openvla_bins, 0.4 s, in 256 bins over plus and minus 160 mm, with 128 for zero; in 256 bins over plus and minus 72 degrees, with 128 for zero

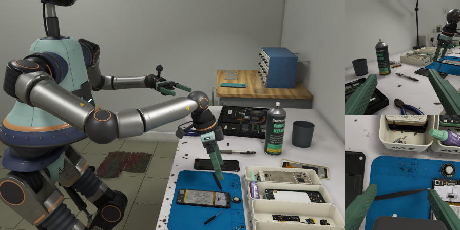R 149 167 1010, 33 89 30, -14 36 -92, 80. L 38 -103 1421, 61 27 -75, -79 22 -57, 80. Camera 563, -1 -94 -35

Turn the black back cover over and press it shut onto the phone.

134 110 191 129 125 132 254 128 128 128 128 128 128 255
